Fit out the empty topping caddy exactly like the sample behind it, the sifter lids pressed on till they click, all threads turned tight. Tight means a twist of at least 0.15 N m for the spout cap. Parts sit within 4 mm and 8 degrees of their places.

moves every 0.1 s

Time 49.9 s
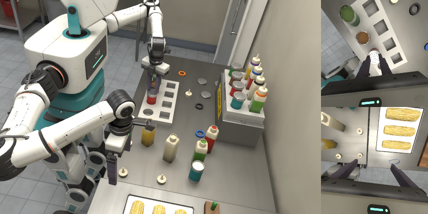C541 R491686383500600500479500402128e427637348 L516712518500600500586500449032e505633592

L500509500
L500512500e501502500
L500514501e501502499
L500514501
hold
hold
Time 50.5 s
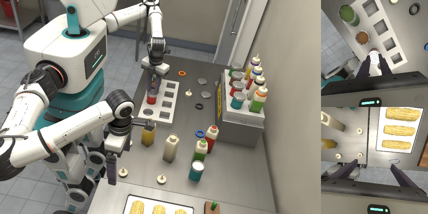C541 R490686383500600500479500402128e427637348 L516712518500600500586500449032e506632591

L500499499
L501484495500500501534
L506474477498500501500
L510475458497500501500
L514482445496500502500e523487455
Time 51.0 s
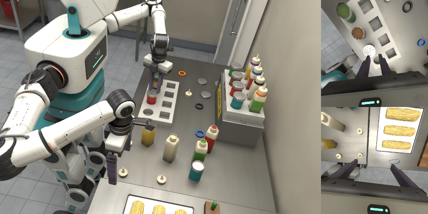C541 R490686384500600500479500402128e427637348 L519703508499600498586500449042e510629584

L516488438495500503500e522491450
L516490436494500503500e519497449
L515490436494500503500e515500451
L516491436493500503500
L517491435493500503500
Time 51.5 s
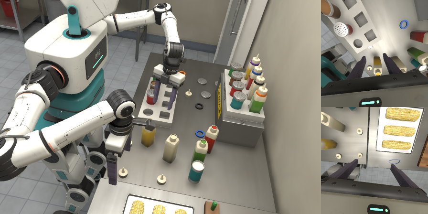C541 R491686383500600500479500402128e427637348 L528697474492599489586501449066e520627555

L516491435493500503500
L516491436494500502500
L516493438494500502500
L515496443495500501500
L511504460497500500500
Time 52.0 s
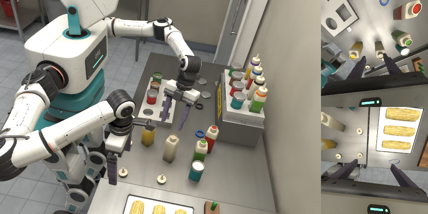C541 R491686383500600500479500402128e427637348 L537693440486597479585501448066e520631524

L507510478498500500500
L505510492
L503506498
L501503500
hold
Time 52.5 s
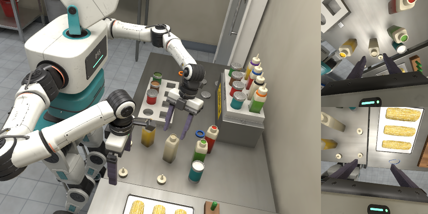C541 R491686383500600500479500402128e427637348 L538697434486596478585501448066e519634518

hold
hold
L500515500500500499500
L500530499
L500537499
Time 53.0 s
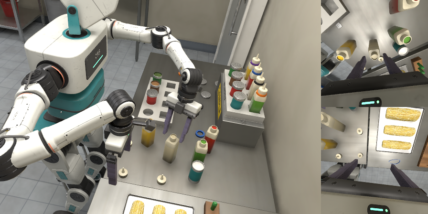C541 R491686383500600500479500402128e427637348 L538704434487597478585500448066e519637518

L500536500
L500528500
L500518500500500499460
L500509500500500499460
L500504500500500500460
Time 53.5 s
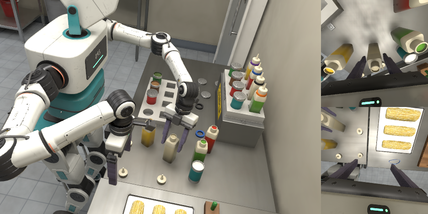C541 R491686383500600500479500402128e427637348 L538717434487597478585499448066e519644518

hold
hold
L500500500500500500460
L500500500500500500490
L500500500500500500490
L500500500500500500490
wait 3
L500492501
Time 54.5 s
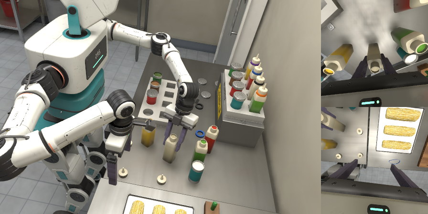C541 R491686383500600500479500402128e427637348 L538717434487597478585500448047e519644518

L500482505
L500471518500497500500e506480523
L499467535500495501500e509475540
L500473550500493501500
L500483559500492501500
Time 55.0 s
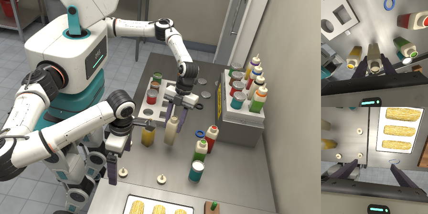C541 R491686383500600500479500402128e427637348 L538703451489597476590499456047e522635535

L500490563500491501500
L499493563501490501500
L499495563501490501500
L500496564501490501500
L500496564501490501500e478497559
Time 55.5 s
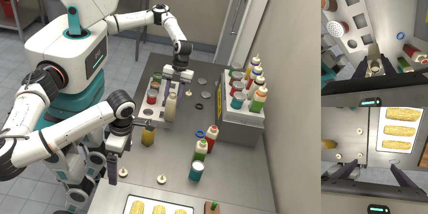C541 R491686383500600500479500402128e427637348 L537700482493597475596500471047e518632570

L499496564501491500500e474499555
L499497561501493500500e471502551
L500501556500494501500
L500507539500496501500
L500512521501498500500
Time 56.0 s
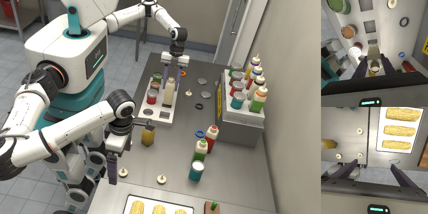C541 R491686384500600500479500402128e427637348 L537702513496596474599500484047e503634595

L500510508
L500505502
hold
L500500500
hold
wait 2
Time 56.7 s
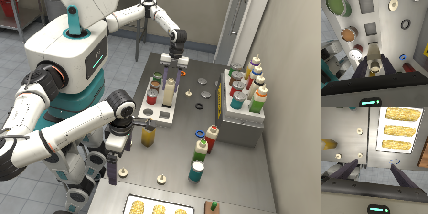C541 R491686383500600500479500402128e427637348 L537704514496597475599500484047e502636596

L500502500499499500500
L499506500
L499510500
L500512500
L500516500
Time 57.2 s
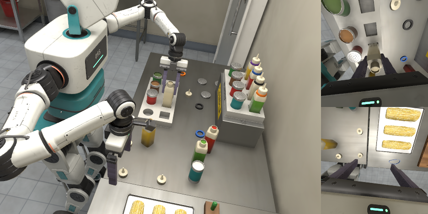C541 R491686383500600500479500402128e427637348 L536709514496596474599500485047e502637596

L500519500
L500517500
L500512500
L500505500
L500501500
hold
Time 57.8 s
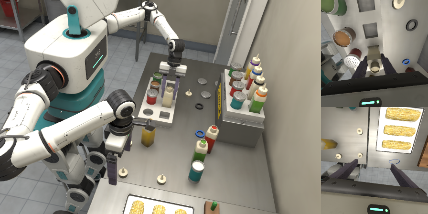C541 R491686383500600500479500402128e427637348 L536716514496597474599500485047e502640596

hold
L500501500499500500513
hold
hold
hold
hold
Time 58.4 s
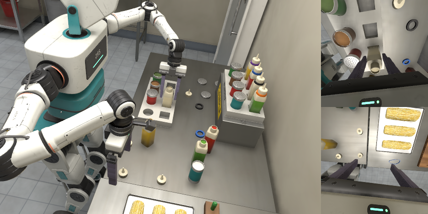C541 R491686383500600500479500402128e427637348 L537716514496596474599500485060e502640596

hold
hold
hold
L500492500
L500482500
L501468499500499501500e500486498
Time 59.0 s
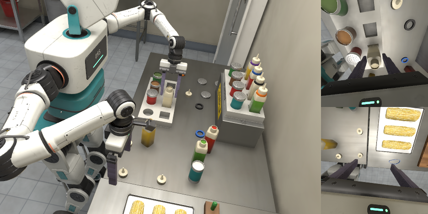C541 R491686383500600500479500402128e427637348 L536711514496596473599500485060e502639597

L503458496500497501506e501481496
L512458483500491500500
L521467470499485500500
L530479459499479501500
L536488453498473500500
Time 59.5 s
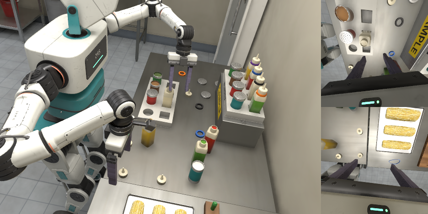C541 R491686383500600500479500402128e427637348 L548693499503596472599501513066e508630587

L537494450498470499500
L538498450497468498500
L538500450497467498500e516489449
L538500451497468498500
L539499451498469497500
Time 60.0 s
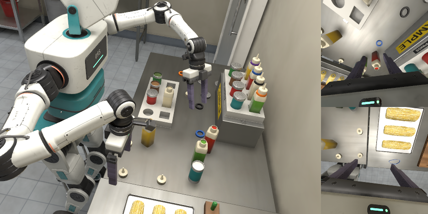C541 R491686383500600500479500402128e427637348 L569692472521595475574501567066e519625559

L538501452498471497500
L536503454499475497500
L533505459499480497500
L522510473499488497500
L512513487499495498500
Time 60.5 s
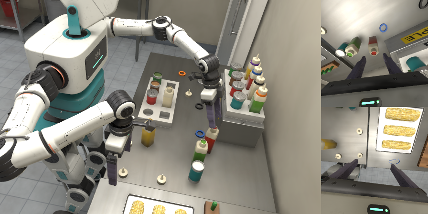C541 R491686383500600500479500402128e427637348 L584695452530594484546500589066e520629525

L506511497500498499500
L502506499
L501503500500500499500
hold
hold
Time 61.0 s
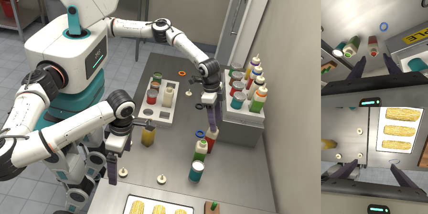C541 R491686383500600500479500402128e427637348 L585697452532594484545500589066e520631523

L500500500
L500502500
L500515499
L499529499
L499536499499500499500
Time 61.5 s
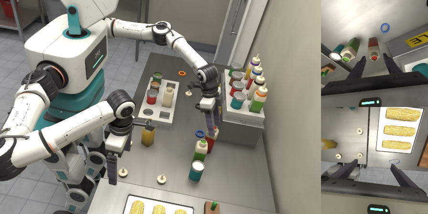C541 R491686383500600500479500402128e427637348 L585705451532593484545500589066e520634523

L500536500
L500528500
L500518499500500500460
L500509500500500500460
L500504501500501500460
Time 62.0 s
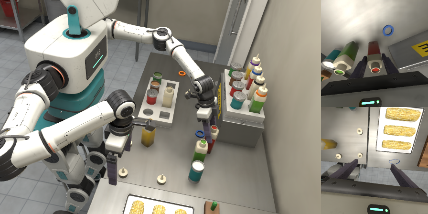C541 R491686383500600500479500402128e427637348 L585717451532593483545500589048e521640523

L500501501500500500460
L500501500501500500490
L500501500501500500490
L500501500500500500490
hold
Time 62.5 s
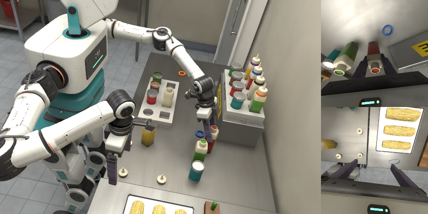C541 R491686383500600500479500402128e427637348 L585717451532593483545500589047e521640523

hold
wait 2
L500492500
L499481502501502500500
L497461507500505500500
L493447514500509500500
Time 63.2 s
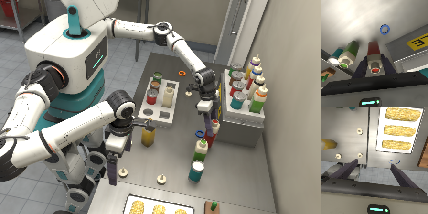C541 R491686383500600500479500402128e427637348 L584705454531593482550500587047e521636526

L487445525500513500500
L482450534500516500500
L478457542500518500500e495475560
L475463548500519501500
L473470552500520501500
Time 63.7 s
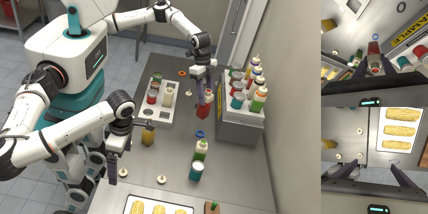C541 R491686383500600500479500402128e427637348 L572682475525593473575499566047e519622555

L472475553500522501500
L471479554500523501500
L470483556500522501500
L469488557500522500500
L469494558501522500500
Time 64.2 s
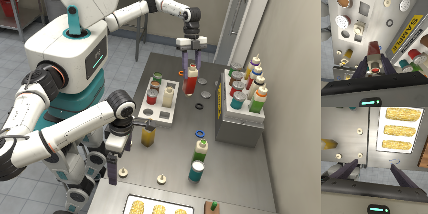C541 R491686383500600500479500402128e427637348 L556673505512593465595499531047e507624586

L469501558501522501500e469513543
L470509556500521501500e468514538
L474523549500518501500
L478537541500516501500
L485549529501515501500
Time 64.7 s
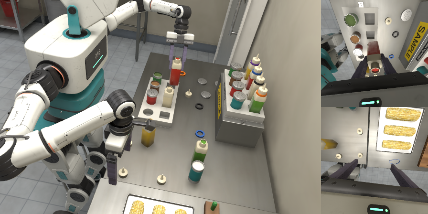C541 R491686384500600500479500402128e427637348 L542683530500593463600499499047e490634606

L490553518501513500500
L494543509500508500500
L497529503500504500500
L500516501
L501507500
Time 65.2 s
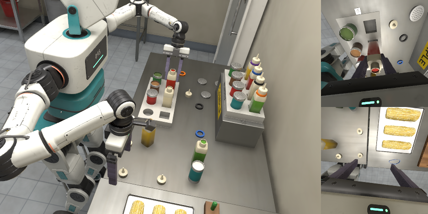C541 R491686383500600500479500402128e427637348 L540704535495593464599499485047e487641609

L500501500500500500500
hold
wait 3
L500502499499500501500
L500506499
L500509499
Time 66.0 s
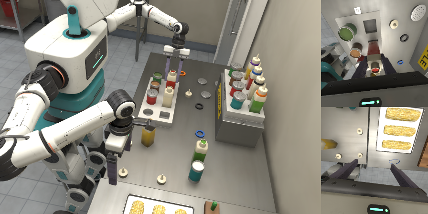C541 R491686383500600500479500402128e427637348 L540705534494593464599500485047e487641609

L500512499
L499516500
L499519500
L500515500
L500511500
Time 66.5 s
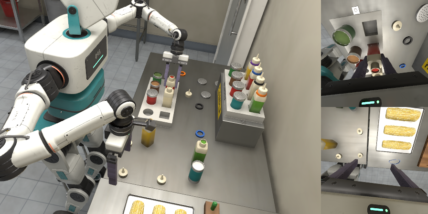C541 R491686383500600500479500402128e427637348 L539714534494593464599500485047e488643608

L500505500
hold
hold
L500500500500500500513
hold
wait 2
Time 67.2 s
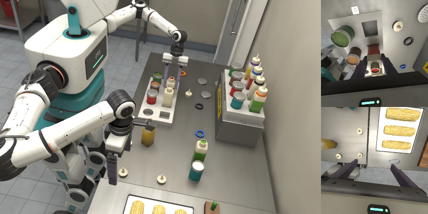C541 R491686383500600500479500402128e427637348 L539715534494593464599500485060e488644608

hold
hold
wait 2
L500491500
L500481499e499493500
L499468497e499488500
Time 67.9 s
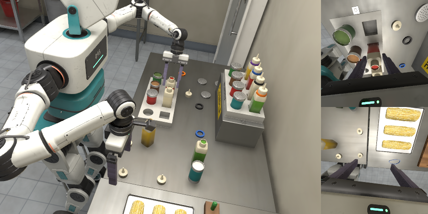C541 R491686383500600500479500402128e427637348 L540711534494593464599500485060e488642608

L497460491501501500506
L491461475503504500500
L485467458504507499500
L481474448506510498500
L480479445508512498500
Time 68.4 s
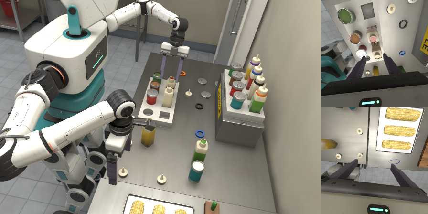C541 R491686383500600500479500402128e427637348 L534692517493595470597500475066e498634600

L480483443508513498500e538475449
L480487442508513497500e534474443
L480493441508513496500e530479437
L480499441507514496500e524482432
L480505441507513496500
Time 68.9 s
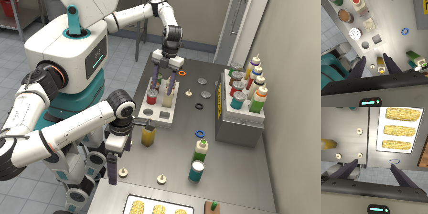C541 R491686383500600500479500402128e427637348 L523687485493599489588501452066e516621567

L480510441506512495500
L480514442505511496500
L483516447504509496500
L488518462502506497500
L494519479500503498500
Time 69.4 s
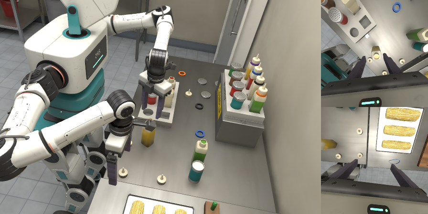C541 R491686383500600500479500402128e427637348 L514694457499600501577501437066e519621531

L499514492
L500507498
L500503500
hold
hold
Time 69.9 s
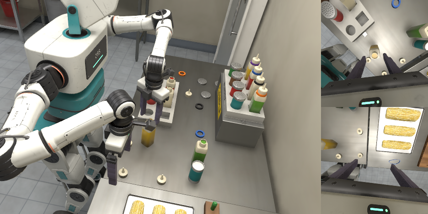C541 R491686383500600500479500402128e427637348 L514698455500600500577500436066e519623529

hold
L501514500
L501529501
L501536501e503515497
L501535500e502514495
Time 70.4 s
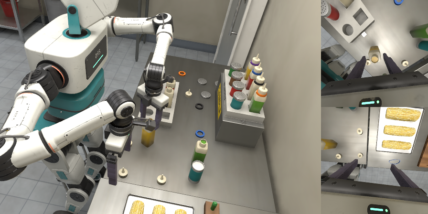C541 R491686383500600500479500402128e427637348 L514709455500600500577500436066e520627529

L500527500
L500518500500500500460
L500510500500500500460
L500504500500500500460
L500501500
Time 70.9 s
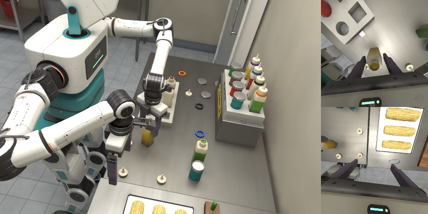C541 R491686383500600500479500402128e427637348 L514718455500600500577500436066e521632527

hold
L500500500500500500460
L500500500500500500490
L500500500500500500490
L500500500500500500490
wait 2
L500491501
L501479504
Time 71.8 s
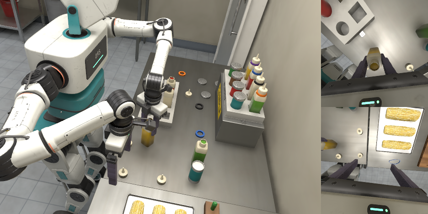C541 R491686383500600500479500402128e427637348 L514717455499600500577500436047e521631528

L505464515500498499500
L508454527500496500500
L512452538500495500500
L514456547500494500500
L515460551501493500500
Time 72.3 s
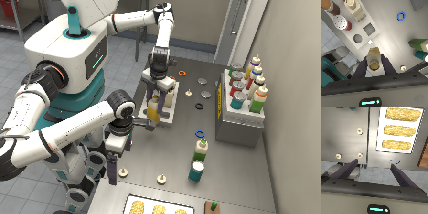C541 R491686383500600500479500402128e427637348 L519694471501600499581499442047e519620547

L516463554501492501500e488485552
L517466555501492501500e485488552
L517469557501492500500e482492550
L517472558501492500500
L518474559501491500500
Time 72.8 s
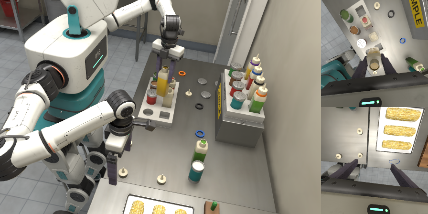C541 R491686383500600500479500402128e427637348 L527676502500600499589499455047e510615575

L518478560501491500500
L519481561501491500500
L519486562501492500500e476509536
L519492562500492500500e476511533
L517505557500492500500e479516528
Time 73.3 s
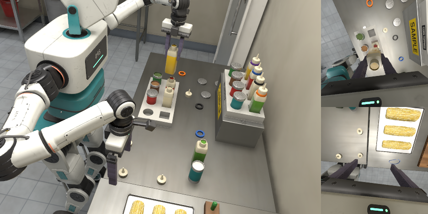C541 R491686383500600500479500402128e427637348 L537668535500600499595500470047e497620596

L515519550501493500500e483520523
L513535541501494500500e485520519
L510548531501494500500
L506557520501494500500
L503558512500495500500
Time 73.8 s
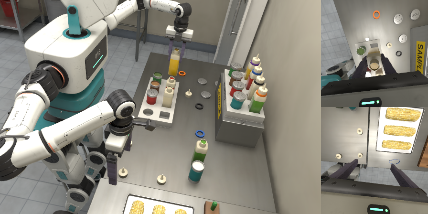C541 R491686384500600500479500402128e427637348 L542689555500600500598500481047e489632606

L502546505500497500500
L500531502500498500500
L500516500
L500507500
hold
